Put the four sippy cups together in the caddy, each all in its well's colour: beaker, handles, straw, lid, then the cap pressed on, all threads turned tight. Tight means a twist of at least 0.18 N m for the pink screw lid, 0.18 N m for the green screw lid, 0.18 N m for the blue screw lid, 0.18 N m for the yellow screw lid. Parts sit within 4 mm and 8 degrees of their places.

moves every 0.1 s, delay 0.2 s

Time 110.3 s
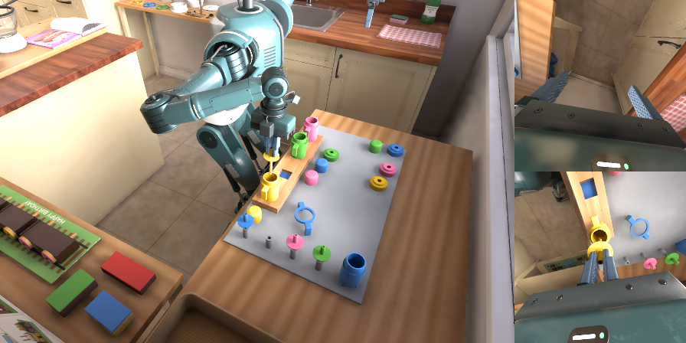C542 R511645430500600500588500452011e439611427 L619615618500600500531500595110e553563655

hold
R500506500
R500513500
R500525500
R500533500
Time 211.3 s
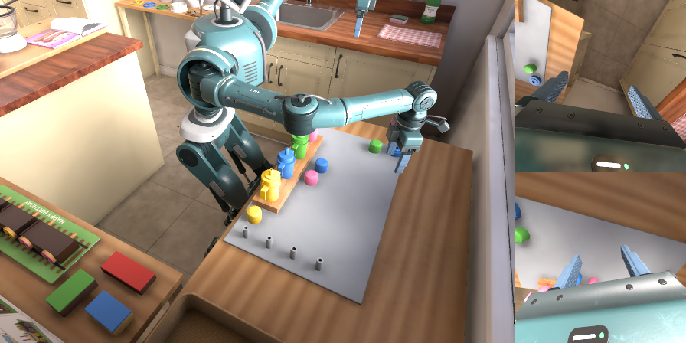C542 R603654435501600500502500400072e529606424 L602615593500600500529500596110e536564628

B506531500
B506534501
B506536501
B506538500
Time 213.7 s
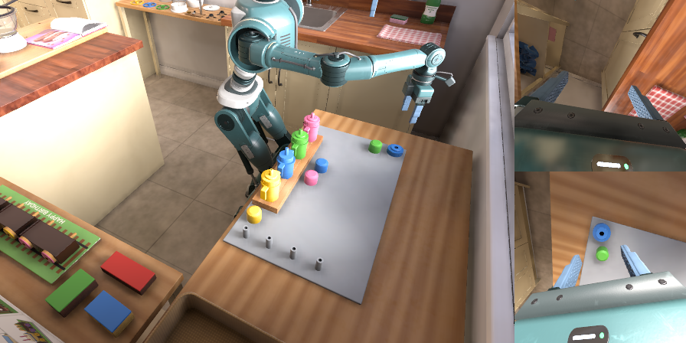C542 R634653496501600500502500400072e559606485 L633615654500600500529500596110e566564689

R500518499500499500500
R499534499500496500500
R499547498500493500500
R499555498500492500500
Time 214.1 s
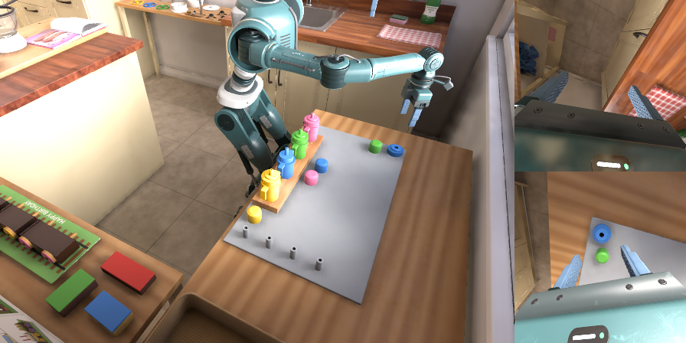C542 R634661496501600500504500400072e559610485 L633615654500600500529500596110e566564689

R499553497500493500500
R499540499500495500500
R500525499
R500512500
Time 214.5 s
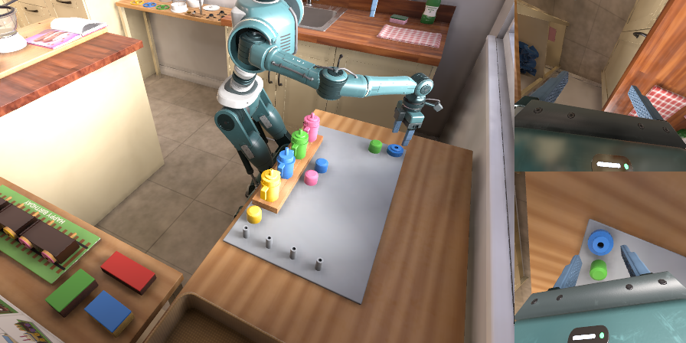C542 R633681496500600501514501401072e559619486 L633615654500600500529500596110e566564690

hold
hold
hold
R501508500499500500500
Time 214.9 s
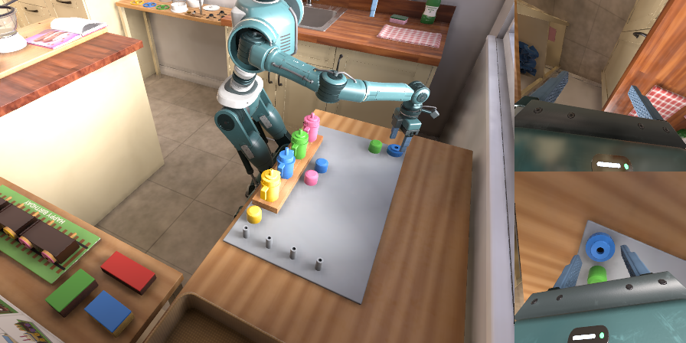C542 R633684496500600501515501401072e559621486 L633615654500600500529500596110e566564690

R502516500
R501521501
R500518500500500500477
R500512500
R500505500
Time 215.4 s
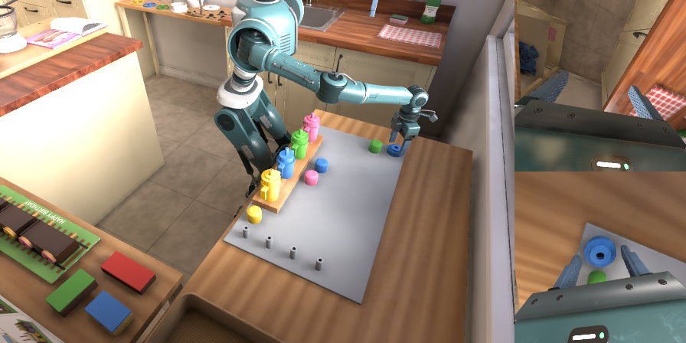C542 R634691496500600500515500401072e560624489 L633615654499600500529500596110e566564690

R500501500
hold
hold
hold
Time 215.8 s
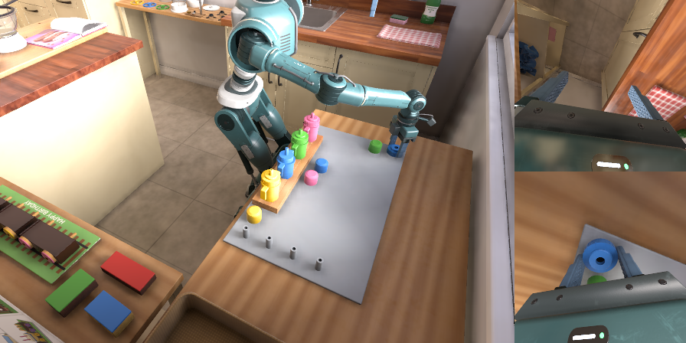C542 R634693496500600500515500401057e560625489 L633615654500600500529500596110e566564690

hold
R500491500
R498480499500498500500
R492462497500493500500
R483451494500485500500
R470449489500474500500
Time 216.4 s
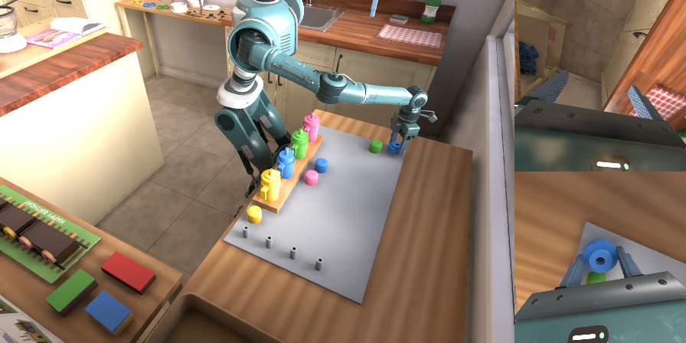C542 R632685495500600500519500402057e558621485 L633615654499600500529500596110e566564690

R458456485500464501500
R448464481500458501500
R442470479501454501500
R438477478501453501500
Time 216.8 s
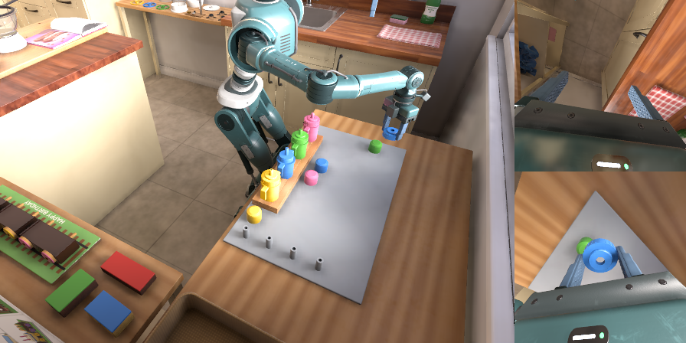C542 R616666489501600499561499421057e544613468 L633615654499600500529501596110e566564690

R437483478500452502500
R436488478500452501500
R435491477500452501500
R434493477500453501500
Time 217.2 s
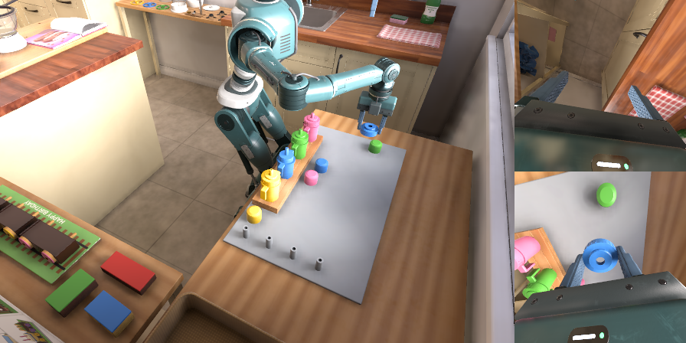C542 R591659480501600500597499477057e519610454 L633615654499600500529501596110e566564690

R434494477500452501500
R435495477501452501500
R435495476500452502500
R435495476500453501500
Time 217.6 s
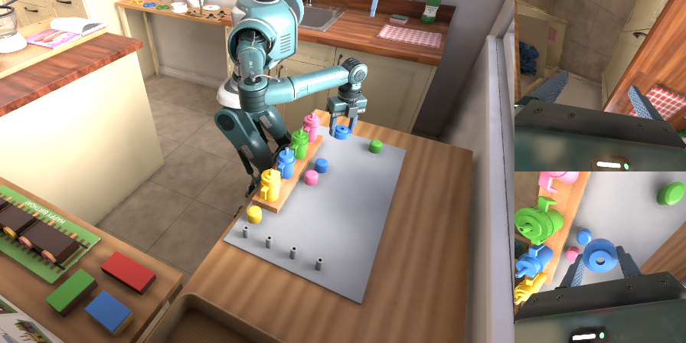C542 R564656471501600500590499543057e491608450 L633615654499600500529501596110e566564690

R435495477500456501500
R437497477500465501500e434496523
R443499479500475501500
R459503485500486500500
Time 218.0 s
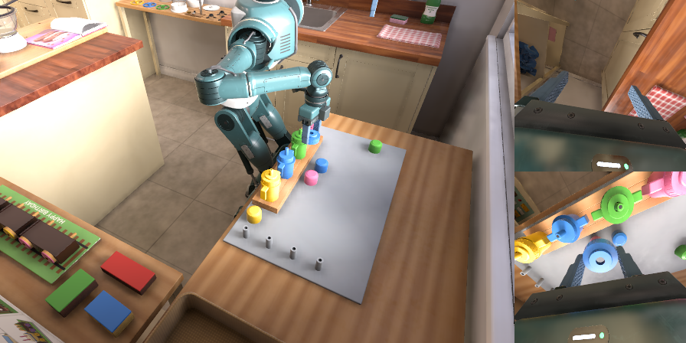C542 R537654461501600500550499587057e462605457 L633615654499600500529501596110e566564690

R474506491
R489505496
R496503498500500501500
hold
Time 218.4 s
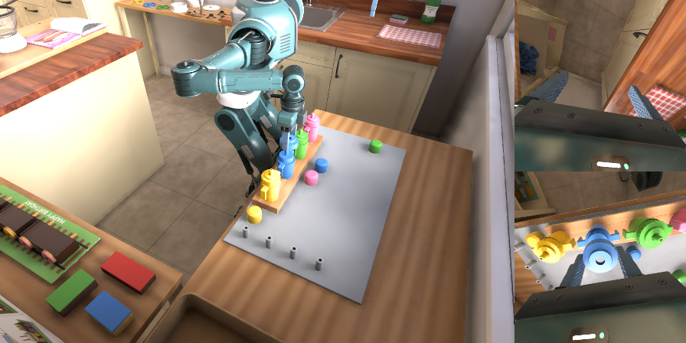C542 R525655457501600500539499592057e450605464 L633615654499600500529500596110e566564690

hold
R500504500
R499510500501500500500
R499517500
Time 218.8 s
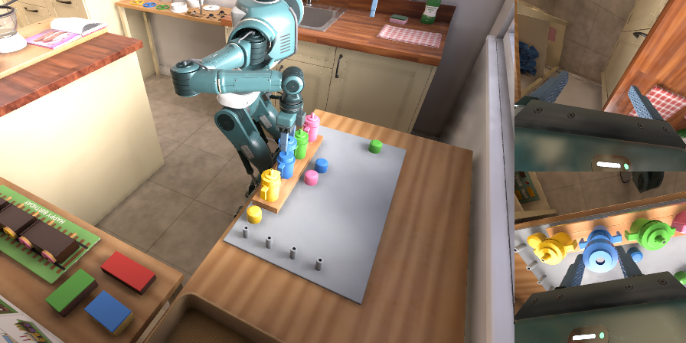C542 R525656456500600500539500592057e450605464 L633615654500600500529500596110e566564690

R499521499
R500521499
R500517500
R500513500
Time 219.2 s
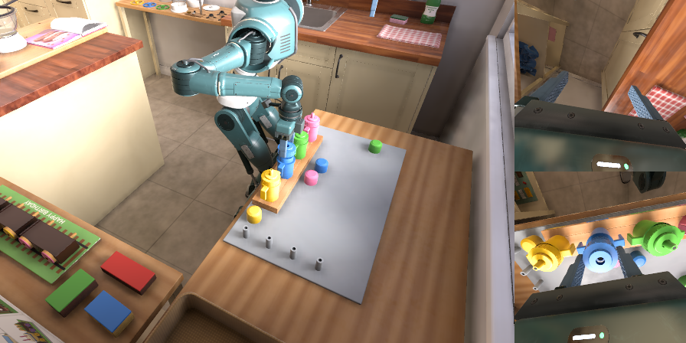C542 R525664456500600502539499592057e450604464 L633615654500600500529500596110e566564690

R500510500
R500506500
hold
R500503500
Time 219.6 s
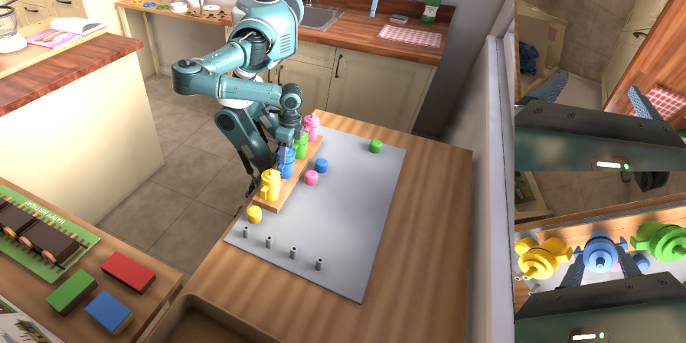C542 R525668456500600501539499592057e450603464 L633615654500600500529500596110e566564690

hold
R500503500500502500500
R500503500500514500500e500504500
R500503500500529500500
R500503500500543500500
R500503500500552500500
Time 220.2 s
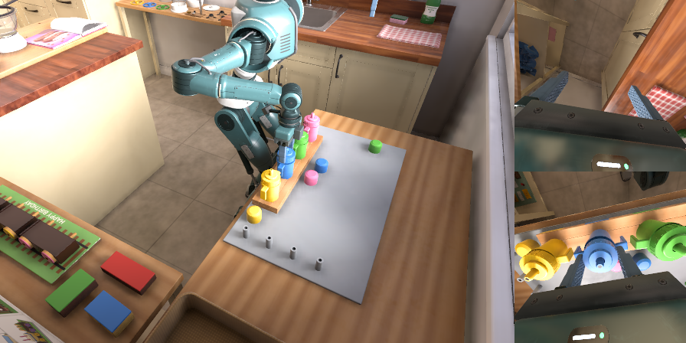C542 R525668456500600501550499586057e450604464 L633615655499600500529501596110e566564689

R500503500500556500500e500501500
R500503500501557500500
R500503500501557501500
R500503500500557501500e500502499
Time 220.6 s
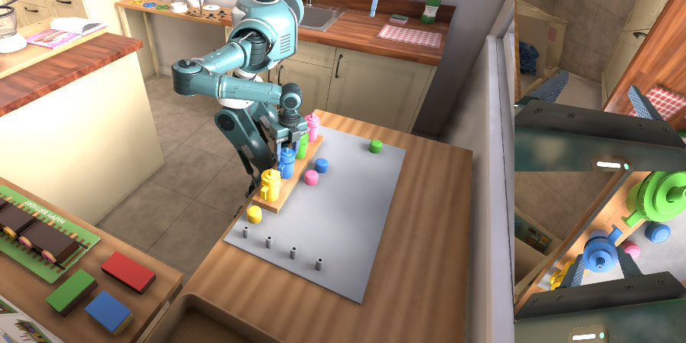C542 R525668456501600501595499531057e450604464 L633615655500600500529501596110e566564689

R500503500500557501500
R499503500501556500500
R499503500501557500500
R499503500501558501500e499501500
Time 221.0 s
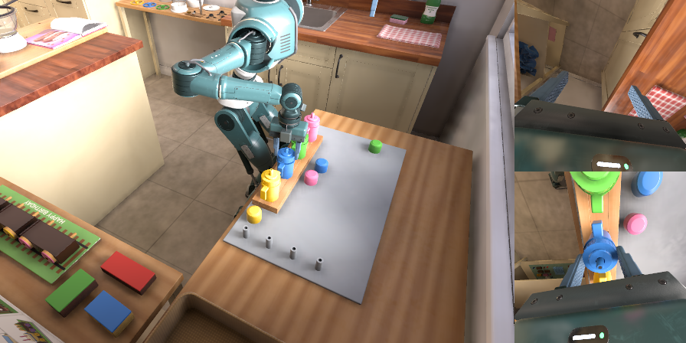C542 R525668456500600501589500454057e450604464 L633615654500600500529500596110e566564690

R499502500501557501500
R499502500501556501500
R499502501501557501500e502502499
R499502501501557501500
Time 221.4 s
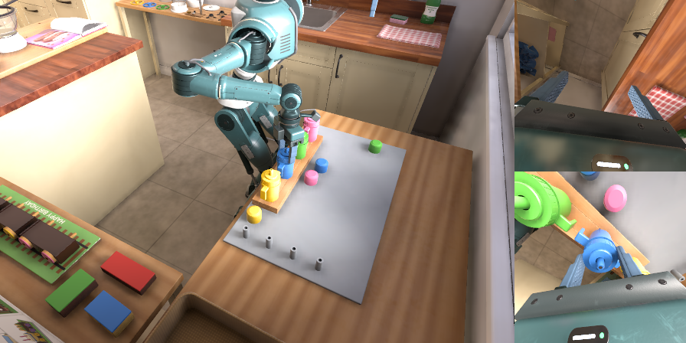C542 R525668456501600501528501404057e450604464 L633615654499600500529500596110e566564689

R499502501501557501500
R499502501501557501500
R499502501501557501500e502502499
R499502501501557501500
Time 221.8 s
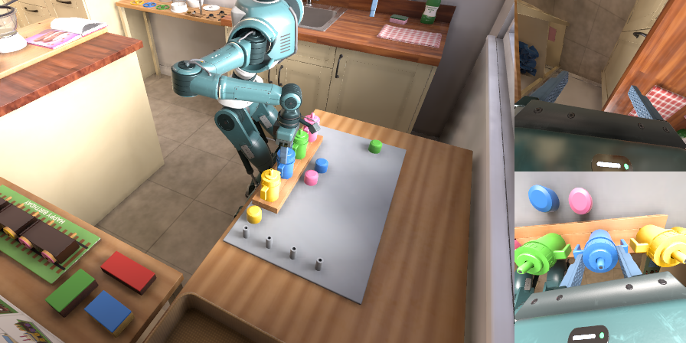C542 R525668456501600501442501419057e450604464 L633615654500600500529500596110e566564690

R500502501501558500500
R500502501501557500500e500501500
R500501501501557500500
R500501501501557500500
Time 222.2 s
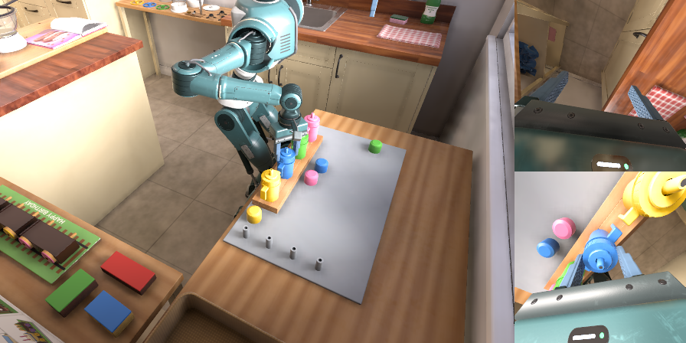C542 R525668456500600501401500485057e450604464 L633615654499600500529500596110e566564690

R500501501501557500500e500501500
R500501501501557500500
R500501501501556500500
R500501501500554500500e500501500
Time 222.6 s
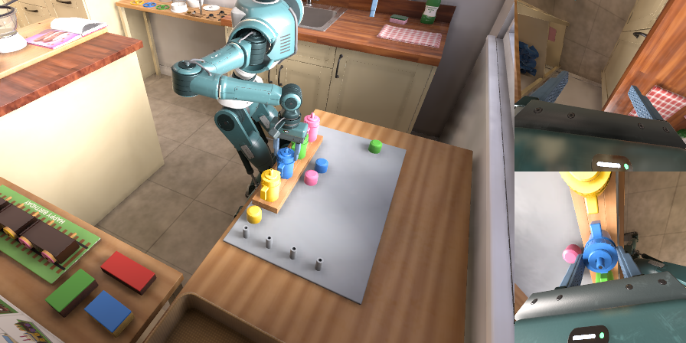C542 R525668456500600501416500554057e450605464 L633615654500600500529500596110e566564689

R500501501500547500500
R500501500501537500500
R500501500501522500500
hold
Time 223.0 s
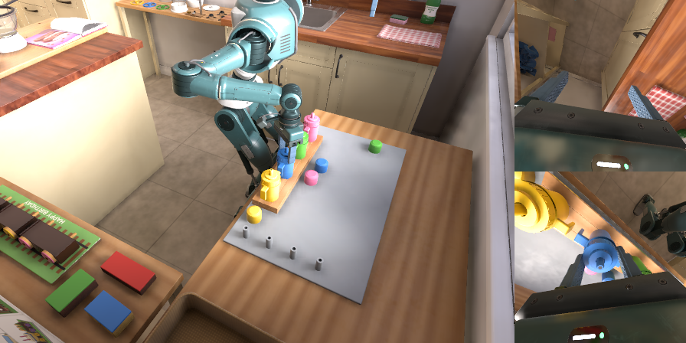C542 R525668456500600501471500596057e450605464 L633615654500600500529500596110e566564689

hold
hold
R500501500500499500511
R500500500
